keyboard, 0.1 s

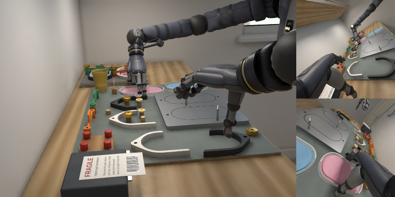R -35 336 1069, 0 100 -1, 5 -1 -100, 96, tips 15 -12 123, 23 106 124, 6 106 125, -10 40 66, -21 39 60. L 113 210 514, -23 91 34, 50 41 -76, 96, tips 15 12 123, 21 -106 124, 4 -106 125, -13 -107 122, -28 -104 102. Base. Camera 360, -1 33 94, 100 3 0

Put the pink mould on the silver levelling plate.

R> f1
